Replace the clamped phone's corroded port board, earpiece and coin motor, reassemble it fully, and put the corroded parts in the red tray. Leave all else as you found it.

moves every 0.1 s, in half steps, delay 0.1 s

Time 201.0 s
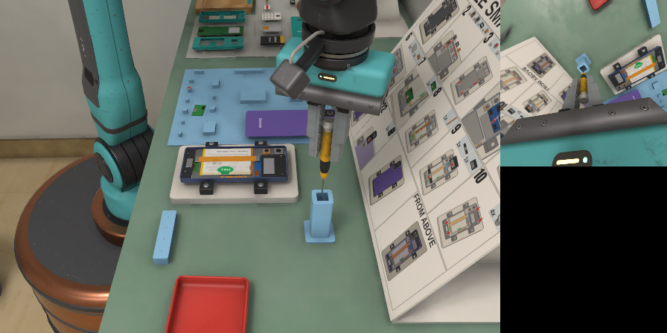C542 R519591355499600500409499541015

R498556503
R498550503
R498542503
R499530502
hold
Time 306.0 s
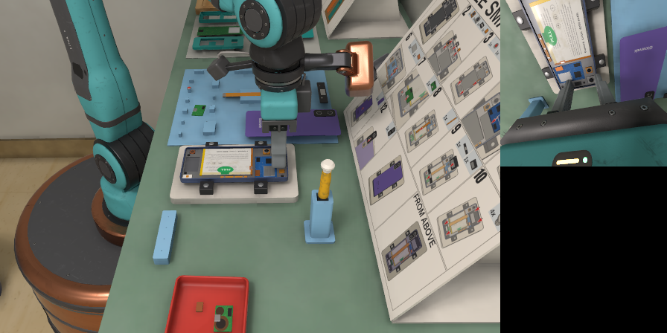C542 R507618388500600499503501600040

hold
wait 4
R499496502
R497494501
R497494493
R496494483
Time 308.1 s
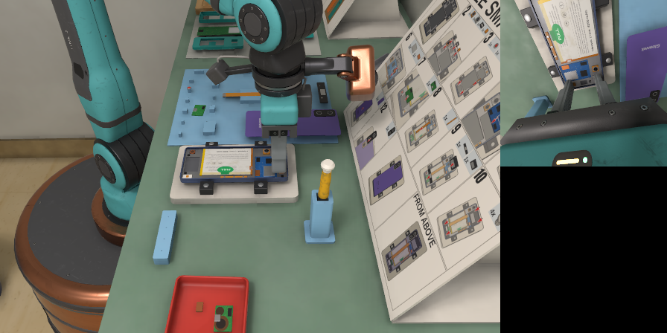C542 R507617386500600500503500600040

R422478522499500490500
R402488528500500488500
R388494531499500487500
R385496532499500487500
R394498530497500489500
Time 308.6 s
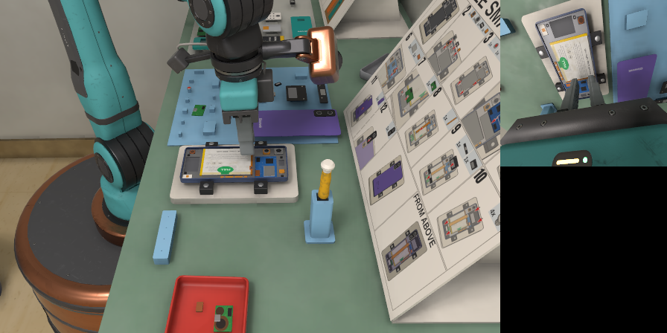C542 R493613389506600500503500600019

R408502527499500490500
R431508520
R451512514
R471512508
R486506503500500500500
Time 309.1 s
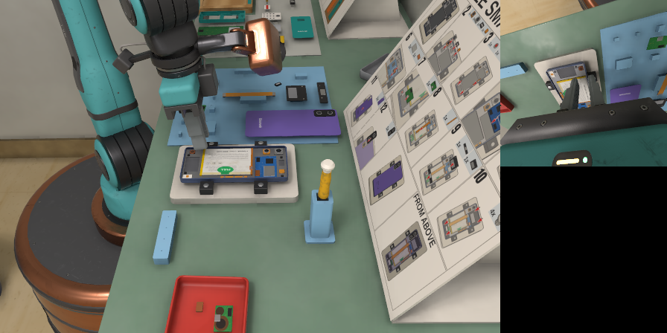C542 R477614394513599499503501600019

hold
R497500501
hold
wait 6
R499506502
R497512501
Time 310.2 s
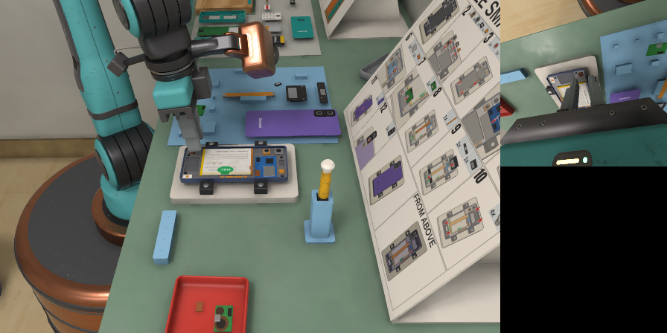C542 R475615394513599499503501600019

R497518501
R497516501
R500512504
R500504507
hold
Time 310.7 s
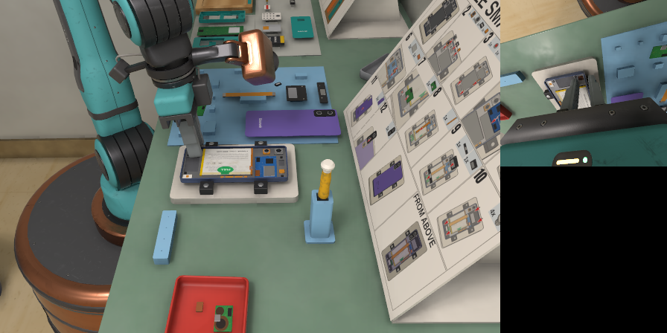C542 R475618394513599499503501600019

hold
hold
hold
R498498503501500506500
R498496503500500514500
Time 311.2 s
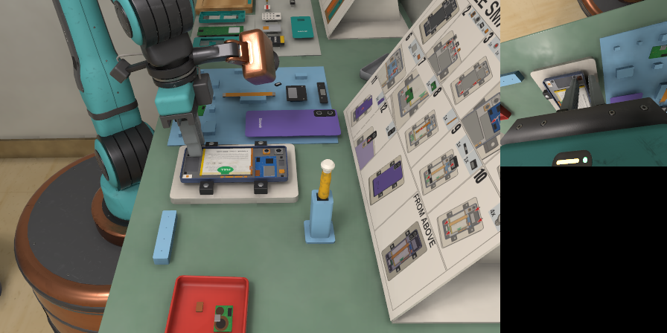C542 R475618395513599499503501600019

R498496503502500520500
R498494503501500522500
R500494504501500517500
R500494504
R499494506
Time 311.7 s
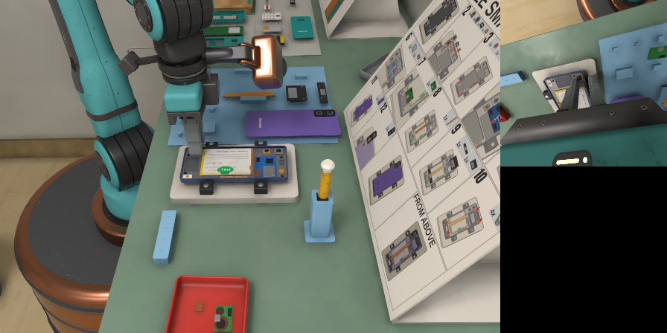C542 R475618395501600499502501600019

R499494506
R499494506
R499496506
R499496506
R499496506
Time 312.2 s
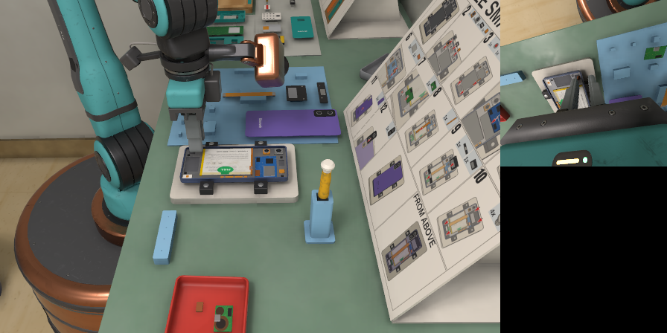C542 R475617396500600499502501600019

R499498506
R499498506
R497498508
R497498508
R499498509
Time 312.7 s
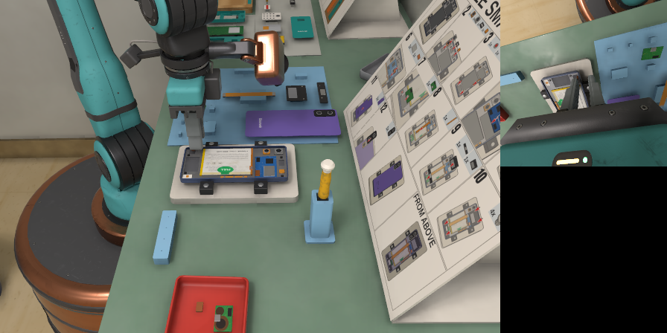C542 R475617397500600499502501600019

hold
R499494506
R497490501
R492484490506500499500
R485484479510500499500
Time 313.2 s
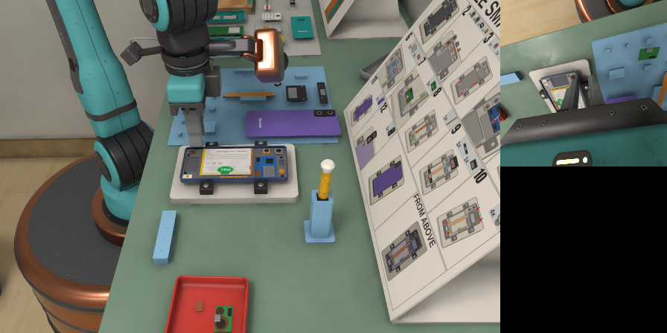C542 R475616398500600499502501600019

R485488479
hold
hold
hold
hold
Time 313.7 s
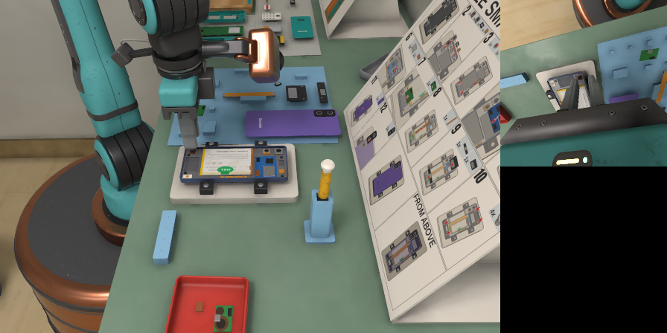C542 R473614395500600503502497600019

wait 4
R507504497495500485500
R510510495491500473500
R510510495491500473500
hold
R503506499
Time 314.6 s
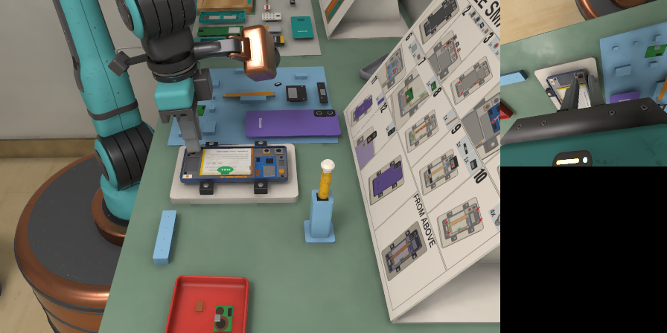C542 R474616394511599500502500600019

R500510500
R499514502
R499514502
R498508503
R499504506
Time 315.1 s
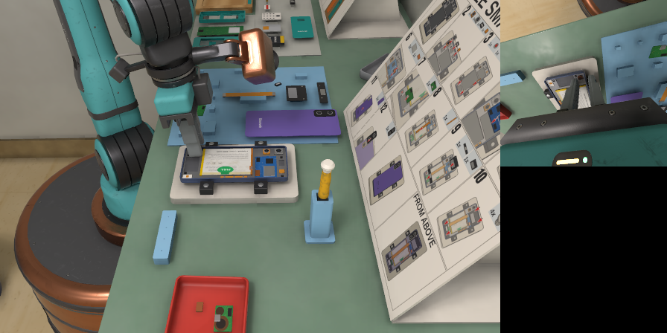C542 R475618394513599499502500600019

hold
R499498506
hold
hold
hold
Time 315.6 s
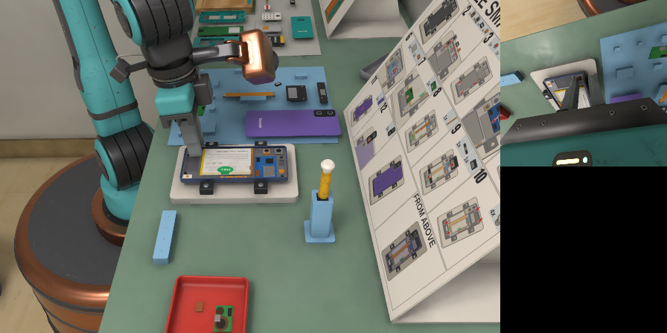C542 R475618395513599499502501600019

hold
R499498502501500506500
R499496502501500513500
R498496503502500520500
R500494504501500522500
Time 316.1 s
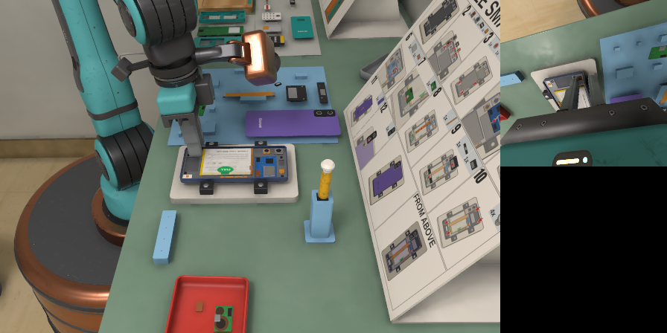C542 R475618395509600499502501600019

R500494504501500517500
R500494504
R497494505
hold
R498496503
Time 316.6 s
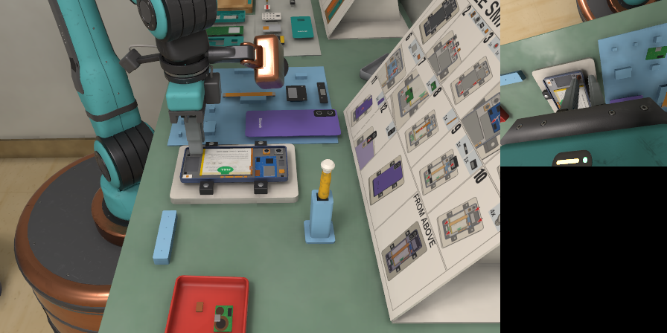C542 R475617395500600499502501600019

hold
hold
hold
hold
R498498503
